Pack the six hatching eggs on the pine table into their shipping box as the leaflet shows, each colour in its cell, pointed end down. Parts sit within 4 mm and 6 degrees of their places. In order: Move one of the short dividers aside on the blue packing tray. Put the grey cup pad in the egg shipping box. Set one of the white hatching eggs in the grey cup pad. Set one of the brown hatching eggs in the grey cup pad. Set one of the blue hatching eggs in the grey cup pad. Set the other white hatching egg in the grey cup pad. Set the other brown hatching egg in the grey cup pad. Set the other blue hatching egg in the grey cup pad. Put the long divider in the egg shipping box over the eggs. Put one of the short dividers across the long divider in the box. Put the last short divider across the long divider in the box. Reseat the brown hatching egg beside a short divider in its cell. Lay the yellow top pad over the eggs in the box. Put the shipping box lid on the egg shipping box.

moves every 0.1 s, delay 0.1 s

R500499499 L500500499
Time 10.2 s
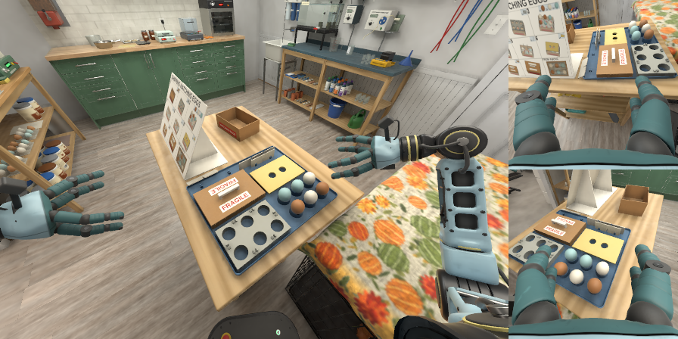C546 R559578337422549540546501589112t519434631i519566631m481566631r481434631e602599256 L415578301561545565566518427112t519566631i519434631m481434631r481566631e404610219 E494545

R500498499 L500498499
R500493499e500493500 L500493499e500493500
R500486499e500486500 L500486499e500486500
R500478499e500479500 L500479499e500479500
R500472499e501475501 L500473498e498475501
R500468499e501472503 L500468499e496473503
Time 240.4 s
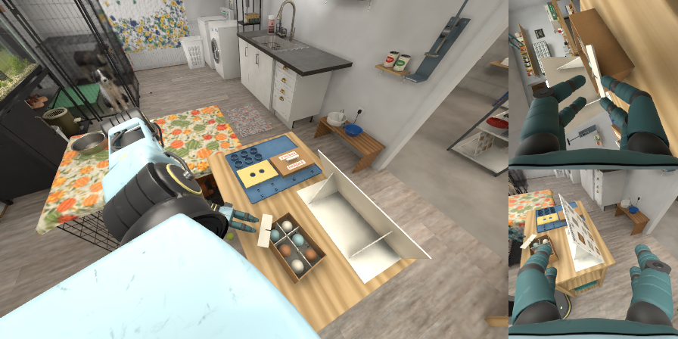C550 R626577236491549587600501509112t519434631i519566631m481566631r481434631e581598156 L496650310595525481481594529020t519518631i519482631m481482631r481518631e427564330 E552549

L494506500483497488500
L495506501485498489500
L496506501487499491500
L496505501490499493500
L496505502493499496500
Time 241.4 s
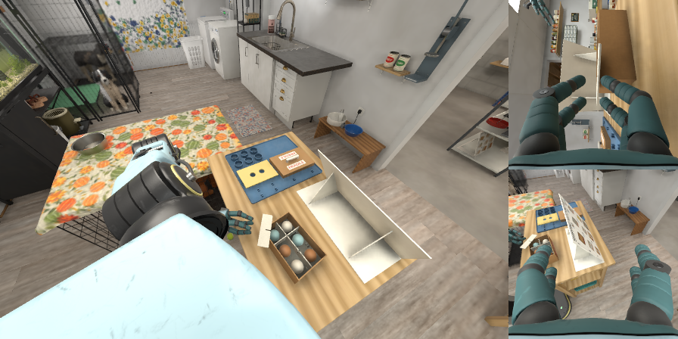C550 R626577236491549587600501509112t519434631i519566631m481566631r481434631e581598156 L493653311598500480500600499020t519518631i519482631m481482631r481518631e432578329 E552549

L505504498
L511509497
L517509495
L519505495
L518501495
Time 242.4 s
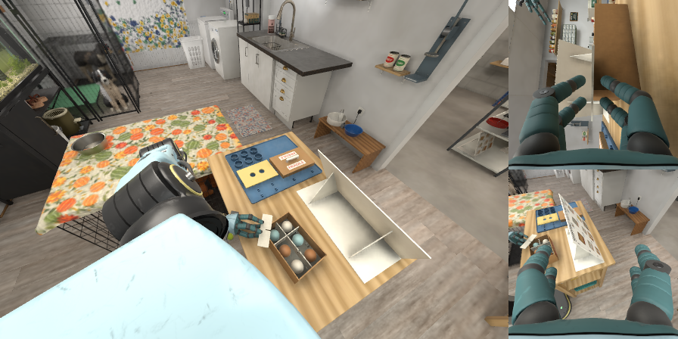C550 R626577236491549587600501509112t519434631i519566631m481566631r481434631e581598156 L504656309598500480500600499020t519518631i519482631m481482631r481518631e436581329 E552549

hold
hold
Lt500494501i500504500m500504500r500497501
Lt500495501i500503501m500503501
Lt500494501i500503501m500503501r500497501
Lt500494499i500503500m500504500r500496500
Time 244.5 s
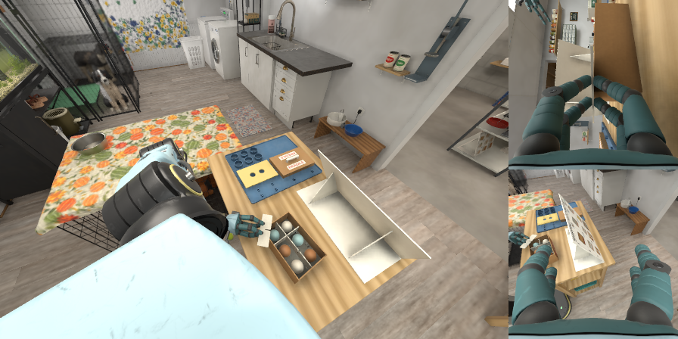C550 R626577236491549587600501509112t519434631i519566631m481566631r481434631e581598156 L504656309598500480500600499000t519506630i519490632m481492631r481507630e436581329 E552549

hold
hold
hold
hold
L499493500501500501500
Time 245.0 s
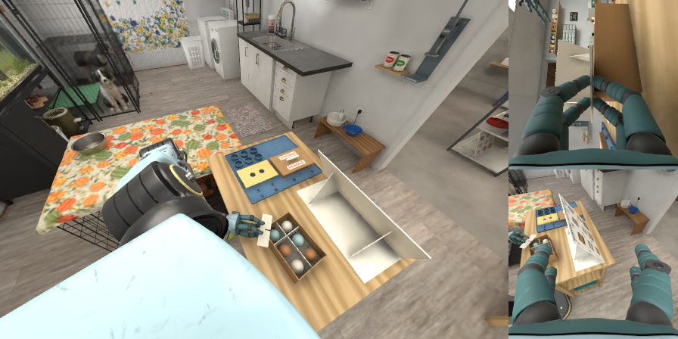C550 R626577236491549587600501509112t519434631i519566631m481566631r481434631e581598156 L504656309598500480500600499000t519505629i519490631m481490631r481506630e436582329 E552549

L499487499502500503500
L498485498505500508500
L496486496508501513500
L496487495510502516500
L496486495511502518500
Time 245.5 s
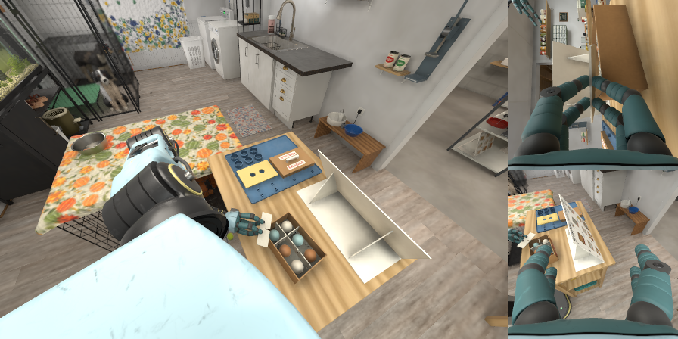C550 R626577236491549587600501509112t519434631i519566631m481566631r481434631e581598156 L503651308597515480486599508000t519505629i519489631m481490631r481506630e430570330 E552549

L498485496511503519500
L500484498511504519500
L502485500511504519500
L504486502511505519500
L505488504511505519500
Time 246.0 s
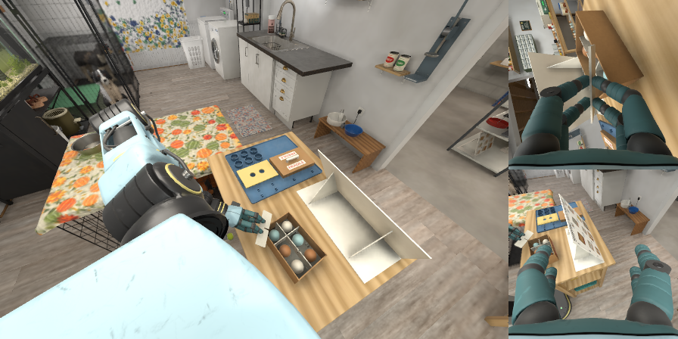C550 R626577236491549587600501509112t519434631i519566631m481566631r481434631e581598156 L503645308587546481459588525000t519505629i519489631m481490631r481506630e422552328 E552549

L507489505510506519500
L508490505510506519500
L509492506509506520500
L511494507510506520500
L514496506509507520500e512498510
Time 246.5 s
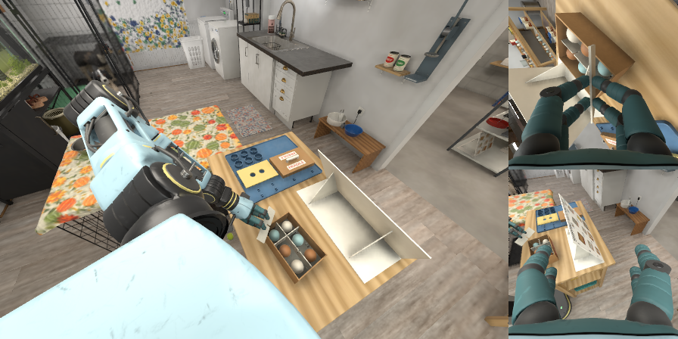C550 R626577236491549587600501509112t519434631i519566631m481566631r481434631e581598156 L506642310570569483441570540000t519505629i519489631m481490631r481506630e420545326 E552549

L517497502509508519500e515509512
L520497497509509519500
L521497494509509518500
L521497491508509518500
L519497489508510519500
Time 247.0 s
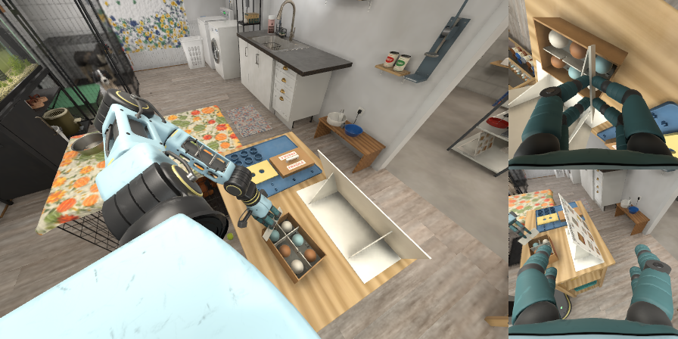C550 R626577236491549587600501509112t519434631i519566631m481566631r481434631e581598156 L515642310542590487430542558000t519505629i519489631m481490631r481506630e427555332 E552549

L519497487507510519500
L518498486507510520500
L518499485506510520500
L518499485505511520500
L519499483505511519500
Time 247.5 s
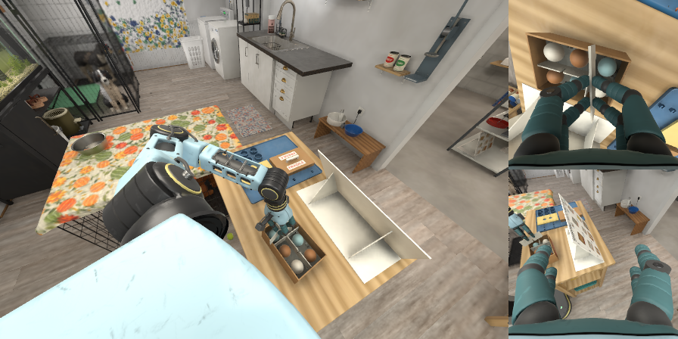C550 R626577236491549587600501509112t519434631i519566631m481566631r481434631e581598156 L522641305515598491431517570000t519505629i519489631m481490631r481506630e440574334 E552549

L522499479504512515500
L527500475503512511500
L528501474501511506500
L526503475501509502500
L520503481500506500500
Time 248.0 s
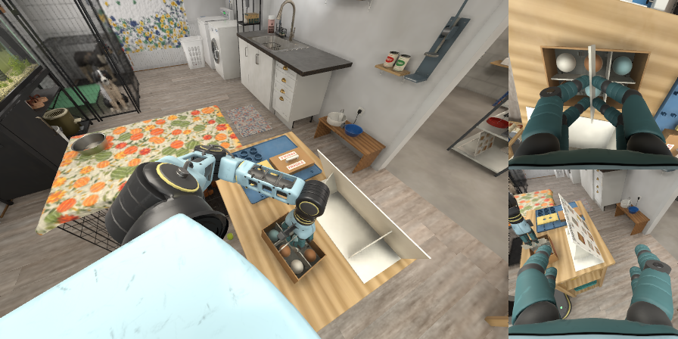C550 R626577236491549587600501509112t519434631i519566631m481566631r481434631e580598156 L533641295495600494442502582000t519505629i519489631m481490631r481506630e464589332 E552549

L514503488
L507502493
hold
hold
hold
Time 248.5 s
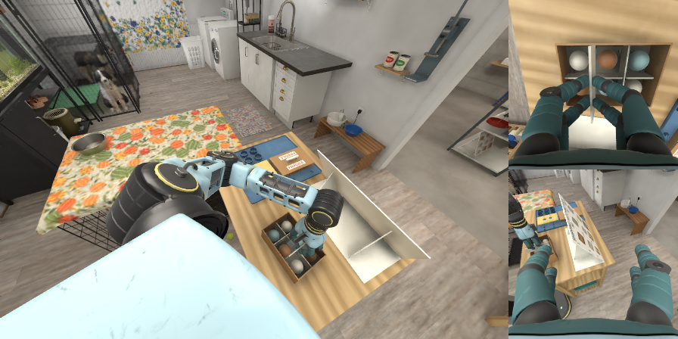C550 R626577236491549587600501509112t519434631i519566631m481566631r481434631e580598156 L538643291495600494445502584000t519505629i519489631m481490631r481506630e472592329 E552549

L498501501498500498500
L498503502495499496500
L498505502493499495500
L498506502492499494500
L498507501
L498508501496499497500
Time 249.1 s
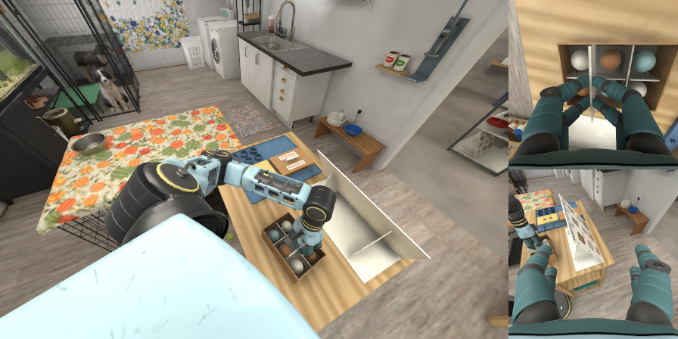C550 R626577236491549587600501509112t519434631i519566631m481566631r481434631e580598156 L538644291500599487445511583000t519505629i519489631m481490631r481506630e468592330 E552549

L500507501
L500504501500500499500
L499503500502500497500
L497504498504500494500
L496507498
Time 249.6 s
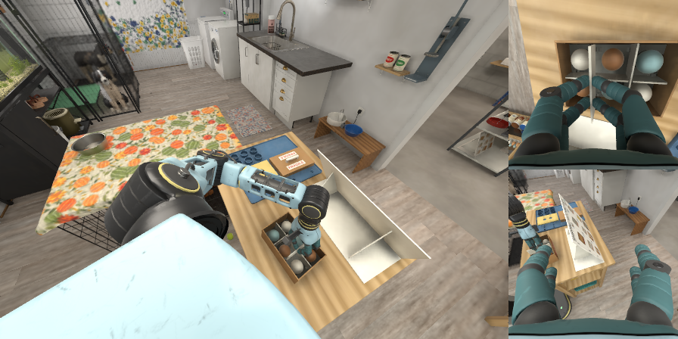C550 R626577236491549587600501509112t519434631i519566631m481566631r481434631e580598156 L538647292505599485445515582000t519505629i519489631m481490631r481506630e464592329 E552549

L497509498502500497500
L498512499
L499513499
L499513500
L499511500
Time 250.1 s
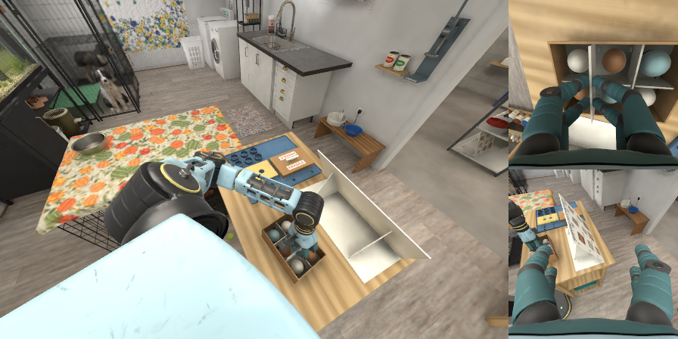C550 R626577236491549587600501509112t519434631i519566631m481566631r481434631e580598156 L537652291508599488446515583000t519505629i519489631m481490631r481506630e463593329 E552549

L499509500
L498507500
hold
L499502500
hold
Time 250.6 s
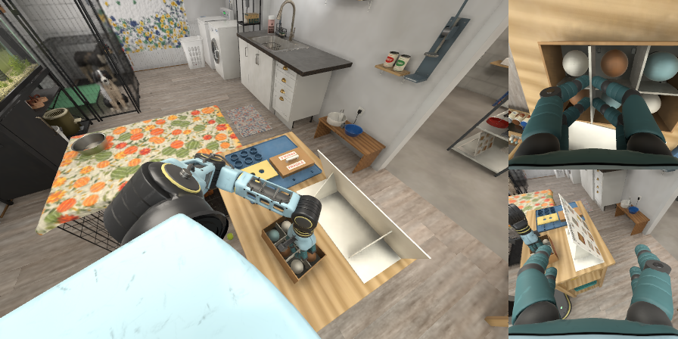C550 R626577236491549587600501509112t519434631i519566631m481566631r481434631e580598156 L537655291508599488446515583000t519505629i519489631m481490631r481506630e463594328 E552549

hold
hold
L499502500
L499504500500501500500
L499506500
L499506500
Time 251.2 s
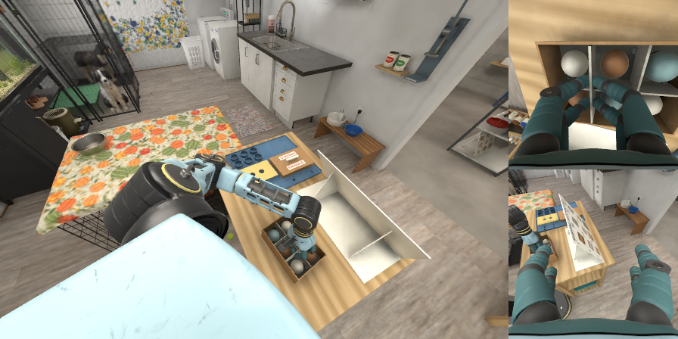C550 R626577236491549587600501509112t519434631i519566631m481566631r481434631e580598156 L537656291508599488446515583000t519505629i519489631m481490631r481506630e463594328 E552549

L499506500
L499506499
hold
hold
L499500500
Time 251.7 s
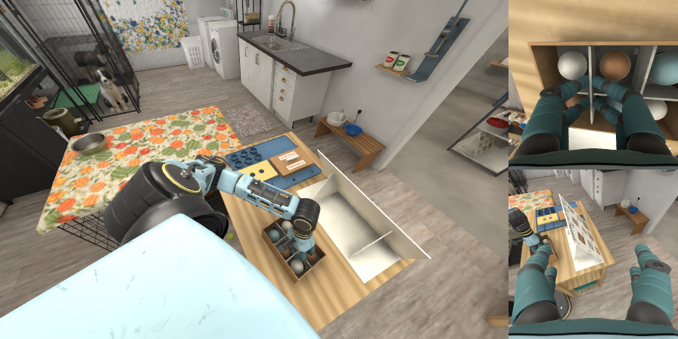C550 R626577236491549587600501509112t519434631i519566631m481566631r481434631e580598156 L537659291508599488446515583000t519505629i519489631m481490631r481506630e463595327 E552549

hold
hold
hold
Lt500508503i500496500m500496500r500505501
Lt500512504i500497499m500497499
Lt500513504i500497499m500497499r500506501
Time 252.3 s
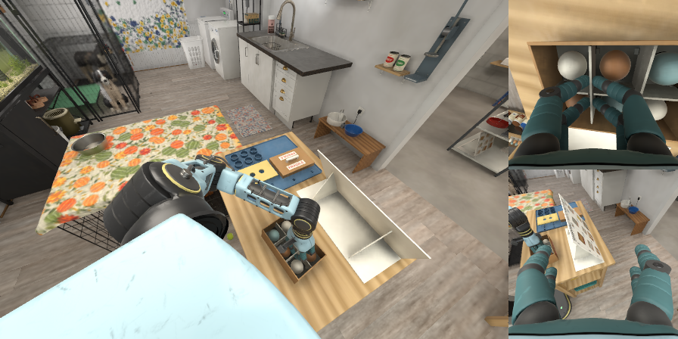C550 R626577236491549587600501509112t519434631i519566631m481566631r481434631e580598156 L537659291508599488446515583004t519508631i519488631m481488631r481507630e463595327 E552549

Lt500505501i500496500m500496500r500504501
Lt500500499i500498501m500498501r500501501
Lt500496499r500499500
Lt500494498
Lt500496499
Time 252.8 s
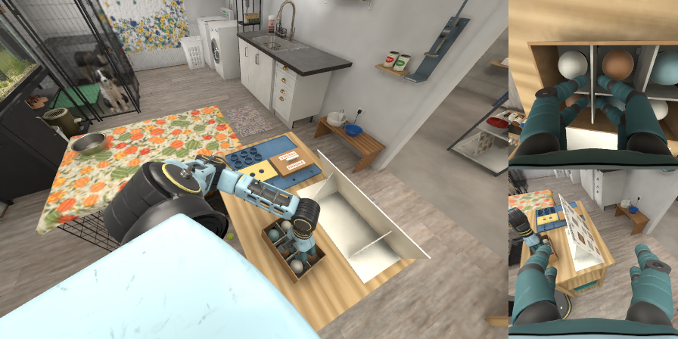C550 R626577236491549587600501509112t519434631i519566631m481566631r481434631e580598156 L537659291508599488446515583012t519513632i519485631m481485631r481511631e463595327 E552549

hold
hold
L499490500
L498480501500499500500
L497478504503494501500
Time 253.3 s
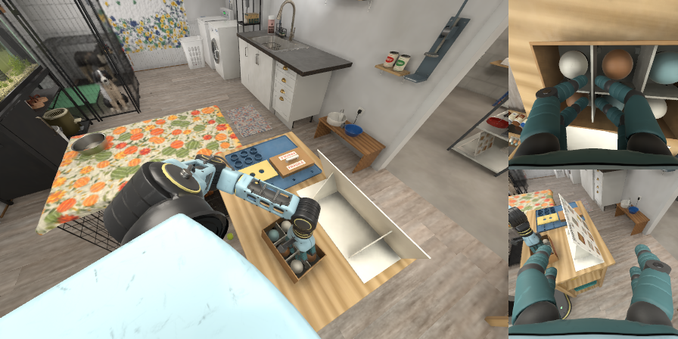C550 R626577236491549587600501509112t519434631i519566631m481566631r481434631e580598156 L537656291508599488446515583009t519510631i519485632m481485631r481511631e463594328 E552549

L496483507506488501500
L496489507508483502500
L496493507509481501500
L496495506510480501500
L496497506510479500500
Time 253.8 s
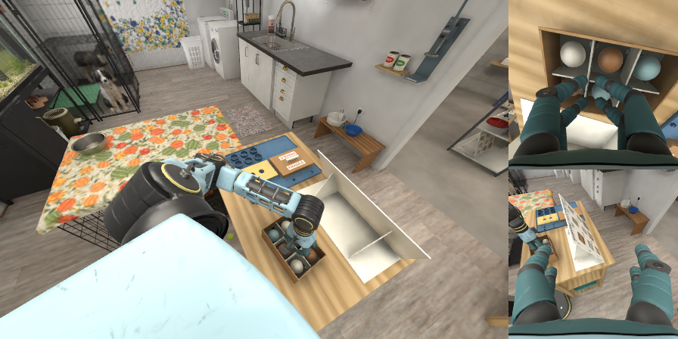C550 R626577236491549587600501509112t519434631i519566631m481566631r481434631e580598156 L536651294508600499430506571009t519510631i519485632m481485631r481511631e463594328 E552549

L496497506510479499500
L496498506511479498500
L496498507511480498500
L496499507511480497500
L496499506510481496500
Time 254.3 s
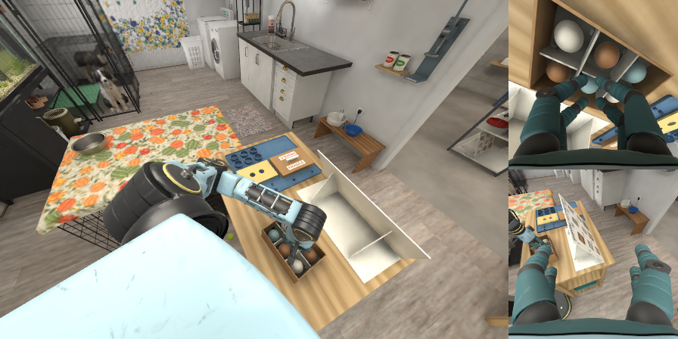C550 R626577236491549587600501509112t519434631i519566631m481566631r481434631e580598156 L535650298507598517411498546009t519510631i519485632m481485631r481511631e464597326 E552549

L496500506509482496500
L496500505508485496500
L496501504506488497500
L497501502505491498500
L498500502504494498500
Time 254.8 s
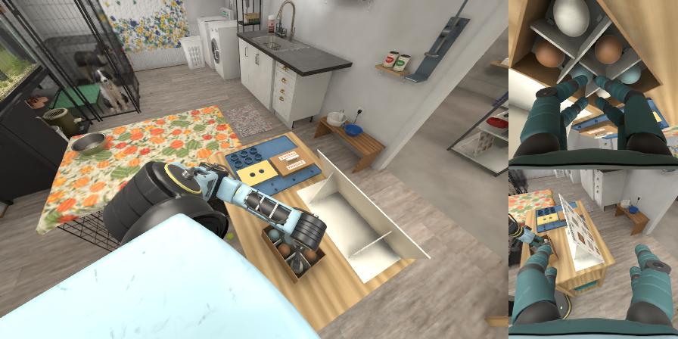C550 R626577236491549587600501509112t519434631i519566631m481566631r481434631e580598156 L534650301506595531402499522009t519510631i519485632m481485631r481511631e465600323 E552549

L499500501502496499500
hold
hold
hold
L490501496500500498500
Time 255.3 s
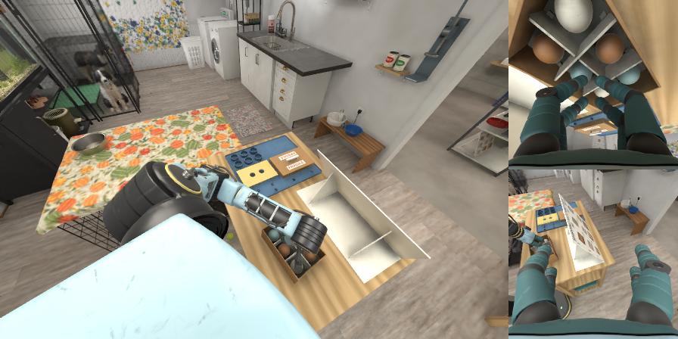C550 R626577236491549587600501509112t519434631i519566631m481566631r481434631e580598156 L534650301506594533402500519009t519510631i519485632m481485631r481511631e465600322 E552549

L482503492500500497500
L477507490500500496500
L478510490
L485511493500501498500
L492509496
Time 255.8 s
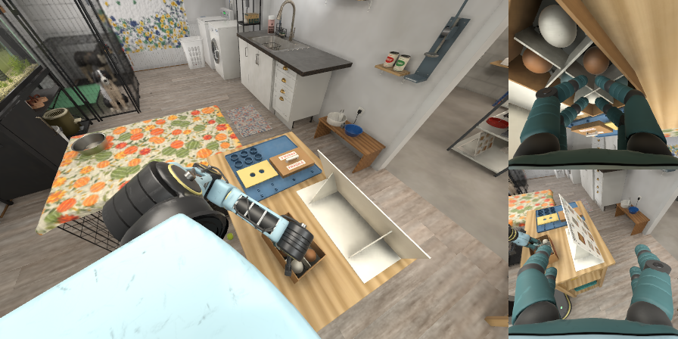C550 R626577236491549587600501509112t519434631i519566631m481566631r481434631e580598156 L527653298510594533402504519009t519510631i519485632m481485631r481511631e459600322 E552549

L497507499
L499505500
L499503500
hold
Lt500499501i500500499
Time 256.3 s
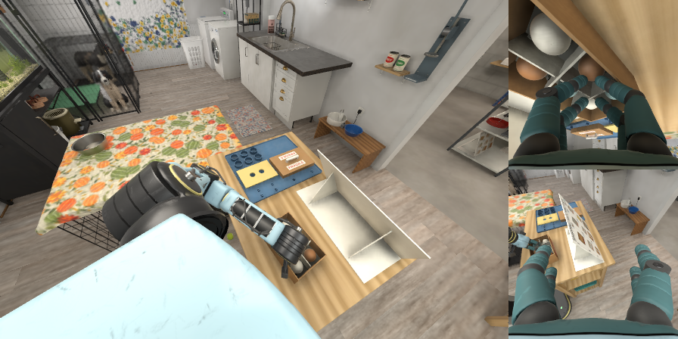C550 R626577236491549587600501509112t519434631i519566631m481566631r481434631e580598156 L526656297511594533402504519009t518510631i519484632m481485631r481511631e457600322 E552549

hold
hold
Li500501499
Lt501498499i500502499
L499501499500500501500
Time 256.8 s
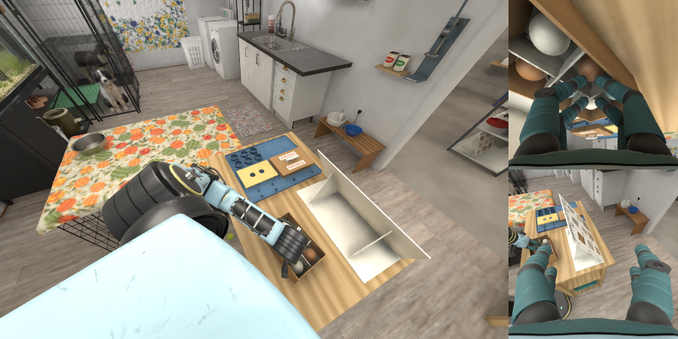C550 R626577236491549587600501509112t519434631i519566631m481566631r481434631e580598156 L526656297511594533402504519010t518510632i519484631m481485631r481511631e457600322 E552549

L500501499500500502500t501498498i500503500
L501501500499500504500t500498498
L501501502497500505500t500498498i500503501
L502501504496500506500
L502502504495500507500
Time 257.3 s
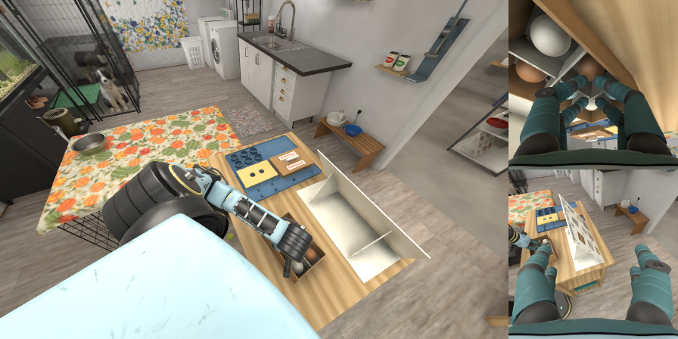C550 R626577236491549587600501509112t519434631i519566631m481566631r481434631e580598156 L526656297505595530402499520008t519508630i519484632m481485631r481511631e459600322 E552549

L503502504494500507500t499502502i500501499
L502502503494500507500i500500499
L502501503496500505500t498501502i500499499
L501501502497500503500t499500502i500499499
Lt499499501i500500499
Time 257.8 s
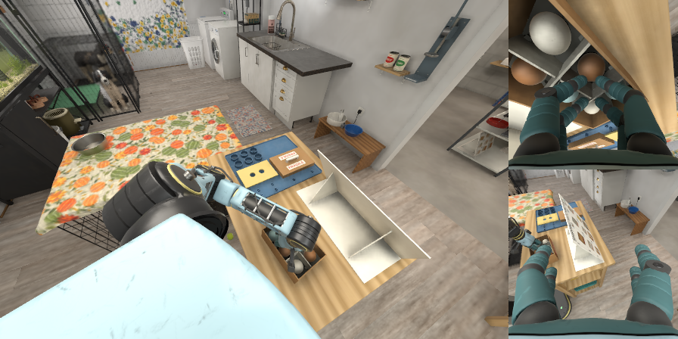C550 R626577236491549587600501509112t519434631i519566631m481566631r481434631e580598156 L528656298496597523402492520010t517510632i519484631m481485631r481511631e462601322 E552549

Lt501499500i500501500
L499498500t502498498
Lt503501498
L499498500t502501498
Lt500501500
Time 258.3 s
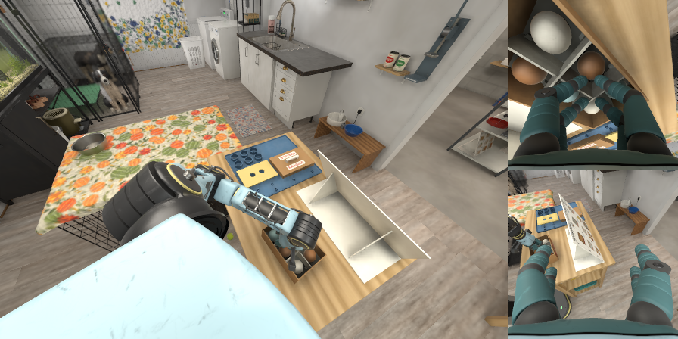C550 R626577236491549587600501509112t519434631i519566631m481566631r481434631e580598156 L528656298496597522402492520009t520510631i519484631m481485631r481511631e462600322 E552549

hold
L499498498499499496500
L500495497498496491500t499499500
L500494494497494486500
L500496493496493484500
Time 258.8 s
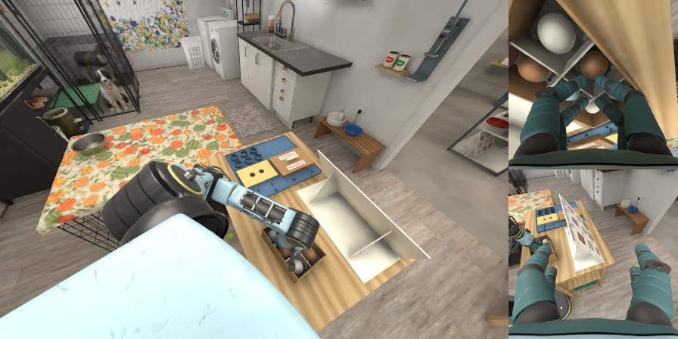C550 R626577236491549587600501509112t519434631i519566631m481566631r481434631e580598156 L528655298502598521402498517009t519510631i519485631m481485631r481511631e460600322 E552549

L500499493497494486500
L500501495497496489500
L500503497
L500503498499499497500
L499503499
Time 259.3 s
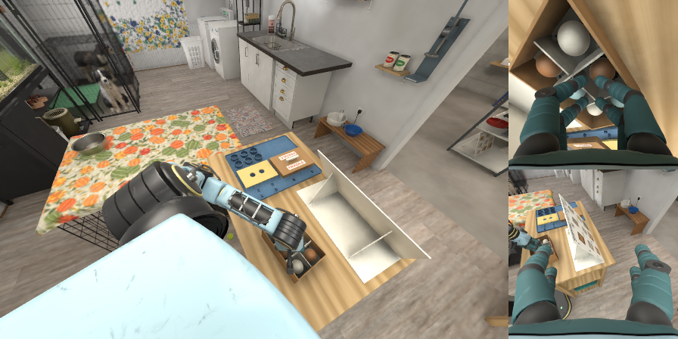C550 R626577236491549587600501509112t519434631i519566631m481566631r481434631e580598156 L529655295517597518402515510008t519509631i519485631m481485631r481511631e453599323 E552549

Lt500501500
Lt500502501
Lt500504502
Lt500505503
L499501501t500506503
Lt500507503
L499501503t500508502
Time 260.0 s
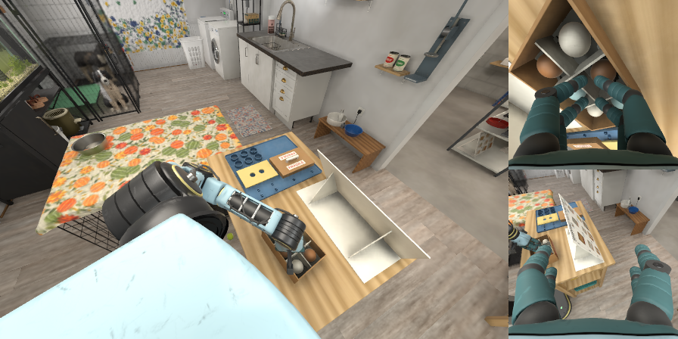C550 R626577236491549587600501509112t519434631i519566631m481566631r481434631e580598156 L529655295517597517402516510008t519509631i519485631m481485631r481511631e453599323 E552549

L499501504
L499502505t500507501
L500502504
L500502505t500503500
Lt500500501
